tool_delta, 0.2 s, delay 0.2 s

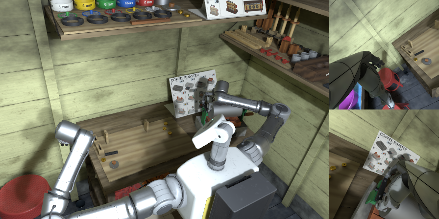R 338 974 1441, -4 100 -1, -23 0 97, 49, tips 11 7 134, 16 96 135, 7 49 67, -11 46 60. L -364 880 879, 0 100 0, 49 0 -87, 104, tips 9 10 133, 25 -112 135, 7 -113 135, -11 -113 131. Base. Camera 1202, 4 58 82, 100 -7 0

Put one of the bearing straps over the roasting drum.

R500500509500500500485t499512500i501488500m500500500r500500500 L500500500 B500500500
